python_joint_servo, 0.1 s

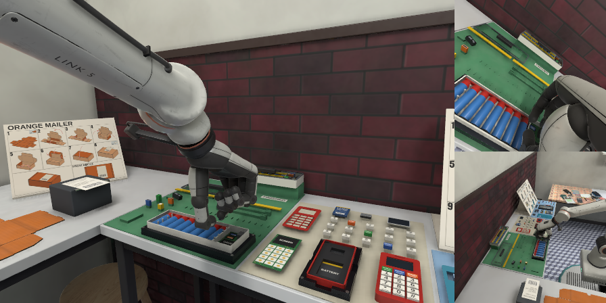R joints -4 -13 126 -15 35 0, 543 43 46, -1 0 -100, 100 -2 -1, 5, tips 24 47 155, 26 86 156, 9 61 105, -14 57 94, -30 55 84. Torso joints 291. Base. Camera 97 -271 309, 83 53 -20, 53 -85 -3
arm.servo_j([-0.068, -0.226, 2.199, -0.263, 0.618, -0.003])
arm.gripper.move(0.005)
arm.move_thumb(0.024, 0.047, 0.155)
arm.move_index(0.026, 0.086, 0.156)
arm.move_middle(0.009, 0.061, 0.105)
arm.move_ring(-0.014, 0.057, 0.094)
arm.move_little(-0.030, 0.055, 0.084)
torso.move(0.291)
base.move(0.000, 0.000, 0.000)

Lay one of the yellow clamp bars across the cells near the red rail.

arm.servo_j([-0.055, -0.226, 2.199, -0.205, 0.611, -0.079])
arm.move_index(0.025, 0.085, 0.156)
